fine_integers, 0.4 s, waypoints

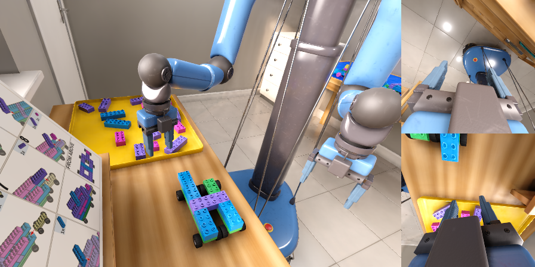R 505 -135 90, 0 0 -100, 99 -11 0, 52. L 296 261 94, 0 0 -100, 0 -100 0, 94. Base. Camera 773 262 472, -61 -55 -57, -70 71 7
50457,-13541,9038,-23381,-20948,-58,5167,29567,26132,9380,-31405,-18,-31,9400,0,0,0

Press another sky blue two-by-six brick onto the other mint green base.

49187,-27656,8246,-18271,-25577,42,5167,29565,26113,9372,-31396,-17,-31,9400,8,15,2
